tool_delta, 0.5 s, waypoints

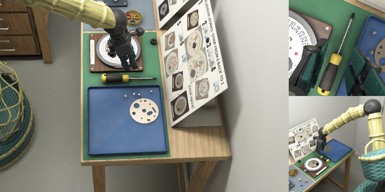R 32 1285 947, 25 97 4, 16 -1 -99, 38. Camera 1396, 6 85 53, 100 -7 0

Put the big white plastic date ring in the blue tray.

R474442518497510509500
